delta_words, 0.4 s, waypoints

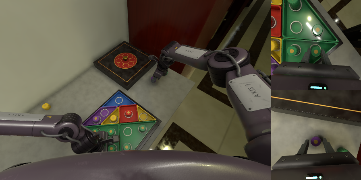R 130 666 531, -24 97 11, 43 1 90, 50. L -119 650 87, 26 97 2, 9 0 -100, 35. Base. Camera 1498, 0 84 55, 100 0 0

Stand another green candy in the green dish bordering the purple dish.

R down 1 tipaway 0 close 17 L right 1 tipaway 0 open 15 B500500500
